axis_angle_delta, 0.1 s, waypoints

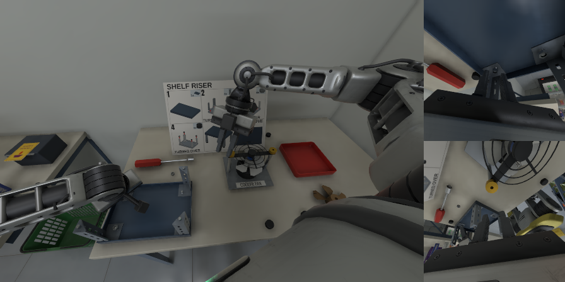R 346 -190 174, -22 36 -91, -85 -53 0, 24. L 418 135 43, 39 17 -91, -39 92 0, 24. Base. Head -26 46. Camera 113 -35 498, 63 -30 -72, -44 -90 0

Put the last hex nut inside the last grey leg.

right position: 0.0 0.0 0.0; rotation: 0.10 -0.02 0.99 0.6
left position: -0.4 -0.5 0.9; rotation: -0.93 -0.24 0.29 0.1
base: 0.0 0.0 0.0
head: -0.1 -0.1
